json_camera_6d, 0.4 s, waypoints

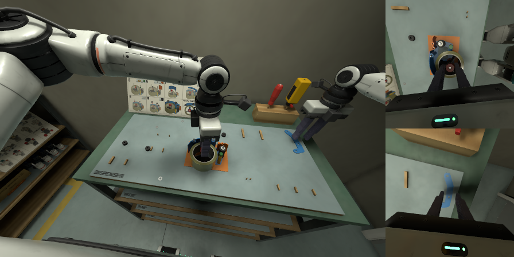R 464 33 549, 1 71 71, 100 4 -5, 38. L 40 70 449, 0 70 72, 4 72 -70, 31. Base. Head 8 45. Camera 466, 0 -70 -71
{"right": {"position": [0.464, 0.033, 0.549], "rotation": [0.067, -0.707, 0.704, 0.998, 0.044, -0.051], "gripper": 0.038}, "left": {"position": [0.040, 0.070, 0.449], "rotation": [0.999, -0.032, 0.032, 0.045, 0.715, -0.697], "gripper": 0.031}, "base": [0.000, 0.000, 0.000], "head": [0.131, 0.793]}

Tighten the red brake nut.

{"right": {"position": [0.464, 0.033, 0.550], "rotation": [0.067, -0.707, 0.704, 0.998, 0.044, -0.051], "gripper": 0.038}, "left": {"position": [0.039, 0.069, 0.449], "rotation": [0.640, -0.547, 0.540, 0.769, 0.460, -0.445], "gripper": 0.031}, "base": [0.000, 0.000, 0.000], "head": [0.132, 0.792]}
